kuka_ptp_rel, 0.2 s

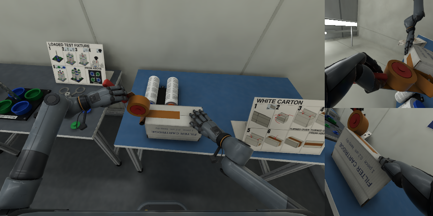R joints -17 50 -33 117 -13 -19 48, 461 -187 897, 36 15 -92, 84 38 39, 28, tips 58 103 74, 33 142 97, 6 153 101, -22 144 97. L joints 0 34 4 109 110 -59 -94, 546 183 1052, 59 -57 -58, 5 74 -67, 16, tips 15 -29 123, 25 -60 124, 6 -62 125, -14 -64 121. Torso joints 768. Base. Head 0 52. Camera 123 4 1517, 62 0 -78, 0 -100 0

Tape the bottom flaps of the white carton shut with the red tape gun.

R: PTP_REL {A1 0.03, A2 -0.13, A3 -0.10, A4 0.13, A5 -0.14, A6 -0.28, A7 -0.06}
R: GRIP(13.5)
L: PTP_REL {A1 0.27, A2 3.10, A3 0.63, A4 2.61, A5 -1.46, A6 0.66, A7 3.03}
L: GRIP(0.8)
